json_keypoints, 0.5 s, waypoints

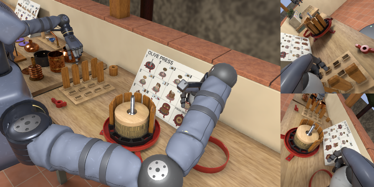R 540 -309 322, 0 0 -100, 34 94 0, 49, tips 15 3 125, 15 90 125, 6 44 75, -10 40 66, -22 39 60. L 470 512 184, 0 0 -100, -11 99 0, 40, tips 15 -9 124, 15 -84 126, 6 -44 74, -10 -40 66, -21 -39 60. Base. Camera 4 -737 833, 50 66 -56, 81 -58 4
{"right": {"points": [540.2, -309.2, 441.6, 528.4, -341.5, 321.6, 551.9, -276.7, 321.7], "thumb": [15.1, 3.0, 124.7], "index": [15.4, 90.3, 125.3], "middle": [6.4, 43.7, 74.5], "ring": [-10.1, 39.9, 65.6], "little": [-21.7, 38.8, 59.7]}, "left": {"points": [470.1, 512.7, 303.5, 466.5, 542.1, 183.4, 473.2, 482.6, 183.6], "thumb": [14.8, -9.0, 124.2], "index": [15.2, -83.8, 125.6], "middle": [6.4, -44.0, 74.0], "ring": [-9.6, -40.2, 65.9], "little": [-21.4, -38.8, 59.6]}, "base": [0.0, 0.0, 0.000]}

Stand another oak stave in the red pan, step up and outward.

{"right": {"points": [540.1, -309.6, 441.7, 528.4, -341.9, 321.6, 551.9, -277.0, 321.7], "thumb": [15.5, 3.4, 124.5], "index": [15.4, 90.1, 125.5], "middle": [6.4, 43.7, 74.6], "ring": [-10.2, 39.8, 65.6], "little": [-21.1, 38.8, 59.1]}, "left": {"points": [471.4, 509.8, 289.7, 468.7, 532.1, 169.8, 473.7, 487.8, 169.7], "thumb": [14.8, -21.1, 124.2], "index": [15.2, -72.8, 125.6], "middle": [6.4, -44.2, 73.2], "ring": [-9.7, -40.2, 66.0], "little": [-21.2, -38.6, 58.8]}, "base": [-0.1, 0.0, 0.000]}
